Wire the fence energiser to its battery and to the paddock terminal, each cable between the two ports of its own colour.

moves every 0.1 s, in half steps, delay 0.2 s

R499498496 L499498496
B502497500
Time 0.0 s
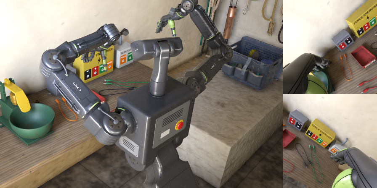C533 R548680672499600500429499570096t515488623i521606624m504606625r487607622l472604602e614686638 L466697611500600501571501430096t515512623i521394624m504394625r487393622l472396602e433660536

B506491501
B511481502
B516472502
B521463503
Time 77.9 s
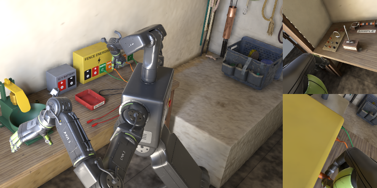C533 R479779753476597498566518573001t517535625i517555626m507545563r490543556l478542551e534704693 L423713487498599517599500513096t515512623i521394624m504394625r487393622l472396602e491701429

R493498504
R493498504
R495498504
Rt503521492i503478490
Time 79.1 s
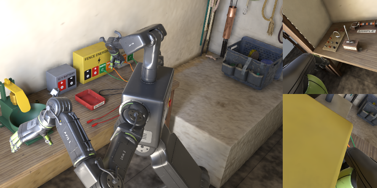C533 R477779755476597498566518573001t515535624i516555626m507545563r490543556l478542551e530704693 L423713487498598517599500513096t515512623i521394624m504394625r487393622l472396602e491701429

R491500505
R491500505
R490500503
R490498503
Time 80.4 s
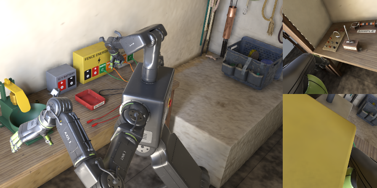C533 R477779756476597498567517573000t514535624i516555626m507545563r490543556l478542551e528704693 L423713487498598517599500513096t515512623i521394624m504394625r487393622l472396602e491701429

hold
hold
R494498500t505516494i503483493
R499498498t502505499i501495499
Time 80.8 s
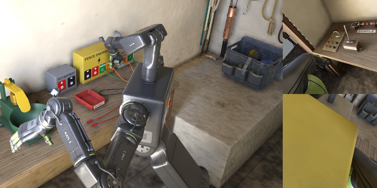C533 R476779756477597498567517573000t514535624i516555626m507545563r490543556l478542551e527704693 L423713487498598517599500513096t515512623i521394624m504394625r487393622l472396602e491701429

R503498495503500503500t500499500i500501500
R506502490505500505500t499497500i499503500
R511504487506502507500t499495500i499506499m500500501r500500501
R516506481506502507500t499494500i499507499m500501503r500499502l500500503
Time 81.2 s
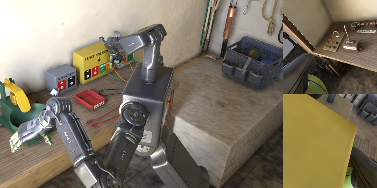C533 R476779756475597499566518573003t515534625i516557627m507545563r490543556l478542551e529704693 L423713487498598517599500513096t515512623i521394624m504394625r487393622l472396602e492701429

R516504481506502507500t500497500m500498506r500498506l501498505
R511502487504500507500t501501500i500502500m500496506r500499504l501498506
R504500493503500503500m499499506r500497504
Ri500499500m499500505r500498504
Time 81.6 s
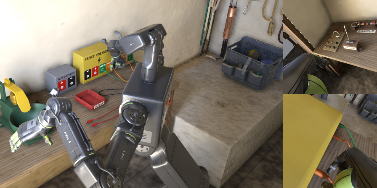C533 R478780753471596504566517573012t514528625i515564625m507545566r490542559l478541554e536704693 L423713487498599517599500513096t515512623i521394624m504394625r487393622l472396602e491701429

Rl500500502
Rm500500502
Rt500506500i501494500r500501502l501499502
hold
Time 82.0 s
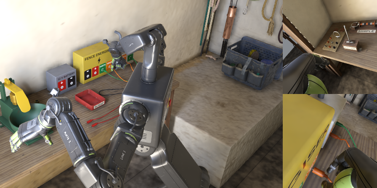C533 R479781752469595505566517573008t515530625i515564626m506543573r490539564l478540558e538704693 L423713487498599517599500513096t515512623i521394624m504394625r487393622l472396602e491701429

R502498499t500506500i501494500
Rt500505500i500494500
Rt500505500i500494500
Rt500506500i501494500
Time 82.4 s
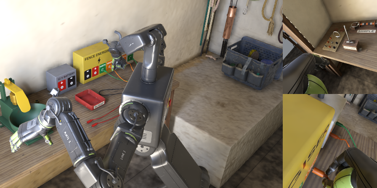C533 R479781752469595505566517573000t515536625i516558626m506543574r490540566l479539560e538704693 L423713487498599517599500513096t515512623i521394624m504394625r487393622l472396602e491701429

Rt500507499i500499499
Rt501511497i502489497l500500499
Rt502524490i504476490m500500498r500500498l500500498
Rt504535483i507465482m500500497r500500497l500500497
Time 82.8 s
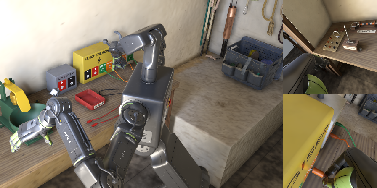C533 R479780752469595505566517573000t515538626i516555627m506543574r490540566l479539560e538704693 L423713487498598517599500513096t515512623i521394624m504394625r487393622l472396602e491701429

Rt504537481i507463480m500500497r500500497l501500497
R498498499m500500497r500500497
Rm500500497r500500497l501501497
Rm500500497r500500497
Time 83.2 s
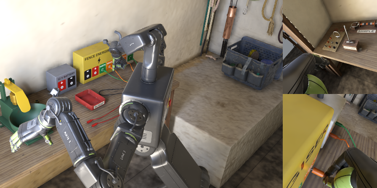C533 R479781753469595505566517573000t515540625i516553626m506543571r490540563l479539557e538704693 L423713487498599517599500513096t515512623i521394624m504394625r487393622l472396602e491701429

Rm500500497r500500497l500500498
Rm500500497r500501497l500500498
hold
R496498501m500500497l500501498
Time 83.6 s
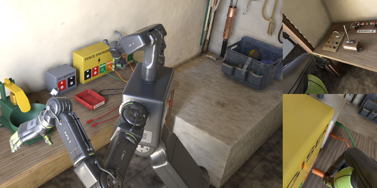C533 R479781752469595505566517573000t515540625i516554626m506543567r490540560l479540554e538704693 L423713487498598517599500513096t515512623i521394624m504394625r487393622l472396602e491701429

R492498502
R488496503m500501498r499501499l500501499
R483496507
R480496510
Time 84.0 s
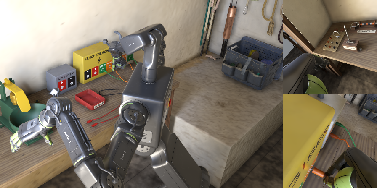C533 R479781753470595505566517573000t515540625i516554626m506544564r490541558l479540552e537704693 L423713487498598517599500513096t515512623i521394624m504394625r487393622l472396602e491701429

R477496513m500501500r500501499l500501499
R473496516
R469496517
R469498517
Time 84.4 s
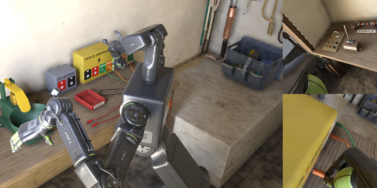C533 R479781753471596505567517572000t514540625i516554626m506545563r490542557l478541551e535704693 L424713487498598517599500513096t515512623i521394624m504394625r487393622l472396602e491701429

R469496515
R467494517
R465496518
R465496518
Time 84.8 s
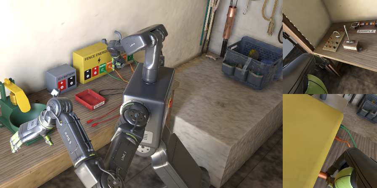C533 R478781755472596505568517572000t508541624i516554626m506545563r490542556l478542551e532704693 L424713487498598517599500513096t515512623i521394624m504394625r487393622l472396602e491701429

hold
hold
R464494518
R462494519
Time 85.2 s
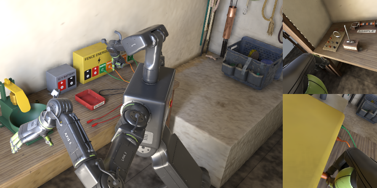C533 R478781755472596505568516571000t507541624i516554626m506545563r490542556l478542551e531704693 L424713486498598518599500513096t515512623i521394624m504394625r487393622l472396602e491701429

R460494519
hold
hold
R457494518
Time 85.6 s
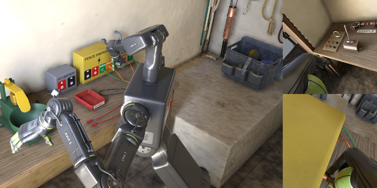C533 R478781755473596504569516571000t507541624i516554626m506545563r490542556l478542551e530705693 L424713486498598517599500513096t515512623i521394624m504394625r487393622l472396602e491701429

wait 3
R457494516
hold
hold
R457496518
R458496520
R460494519
R457492518
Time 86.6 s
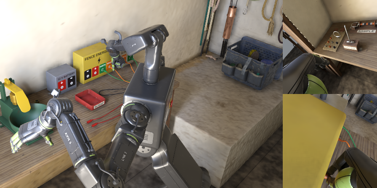C533 R478781755473596505569516571000t507542624i516554626m506545563r490542556l478542551e530705693 L424713486498598517599500513096t515512623i521394624m504394625r487393622l472396602e490701429

hold
hold
R457494518
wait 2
R477496508502496506500t512530485i507466482r500501500l500500501
R496496501501500502500t510514494i504482492m500499505r500499504l500500503
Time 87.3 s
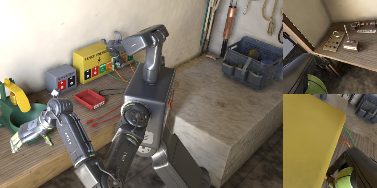C533 R478781755473596505569516571000t507542624i516555626m506545563r490542556l478542551e530705693 L424713486498598517599500513096t515512623i521394624m504394625r487393622l472396602e490701429

R498498501t508496500i500501498m500499508r500498508l500499505
Rt505489501i497509499m500501507r500499506l501498504
Rt504489501i492510499m500500506r500500503l500499503
R500494500t504490500i496509499m500499504r500500502
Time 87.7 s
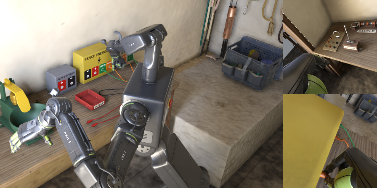C533 R478781754474596505570516570000t512539624i523555626m506544568r490541560l478542554e532704693 L423713487498598517599500513096t515512623i521394624m504394625r487393622l472396602e491701429

R507496494501498502500t501497500i498503500m500500501r500500502l500500502
R508496490501496504500t499501500i499500500m500499501r500500502
R509496487501496504500r500500502
R508496490501498504500l501500501
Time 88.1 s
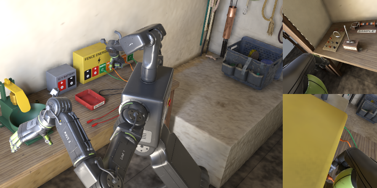C533 R477781754472596505568516571011t516528624i515565625m506544574r490541564l478540557e533704693 L423713487498599517599500513096t515512623i521394624m504394625r487393622l472396602e492701429

R502496493501498504500i500499500
Rl500499501
Rl500499501
hold
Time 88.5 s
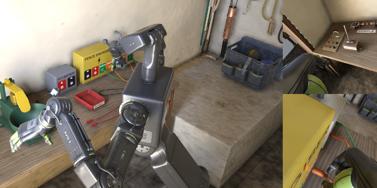C533 R479780752469595505566518573008t515530624i515564625m506543574r490541566l479540558e538704693 L423713487498598517599500513096t515512623i521394624m504394625r487393622l472396602e491701429

Rt500505500i500496500
hold
Rt500505500i500496500
Rt500505500i501495500
Rt500505500
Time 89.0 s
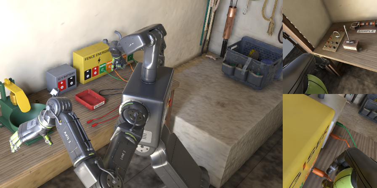C533 R479780752469595505566518573003t515534625i515561625m506543574r490541566l478539559e538704693 L423713487498599517599500513096t515512623i521394624m504394625r487393622l472396602e491701429

Rt500505500i501495500
Rt500506500i500499500
Rt500507500
Rt500505499i500497499
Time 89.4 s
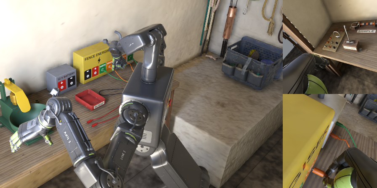C533 R479780752469595505566518573000t515538625i516557626m506543574r490541566l478539559e538704693 L423713487498599517599500513096t515512623i521394624m504394625r487393622l472396602e491701429

Rt502515494i503483495m500500498r500500498l501500499
Rt503527487i505471487m500500497r500500497l501500497
Rt505535481i507465481m500500497
Rm500500497r500500497l501500497
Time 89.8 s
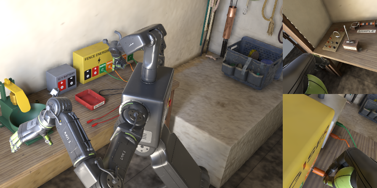C533 R479780752469595505566518573000t514541625i516557626m506543574r490541566l479539559e538704693 L423713487498598517599500513096t515512623i521394624m504394625r487393622l472396602e491701429

R499498498m500500497r500500497
Ri507466481m500500497r500500497l500500498
Rm500500497r500500497l500500498
Rm500500497l500500498
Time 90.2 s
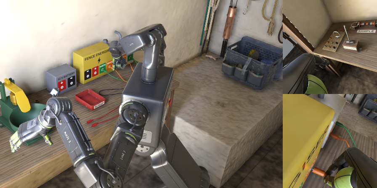C533 R479780752469595505566518573000t514543624i516556626m506543570r490540562l479539555e538704693 L423713487498599517599500513096t515512623i521394624m504394625r487393622l472396602e491701429

Rm500500497r500501497l500501498
hold
R498498501m500501497r500501498l500501499
R494496502
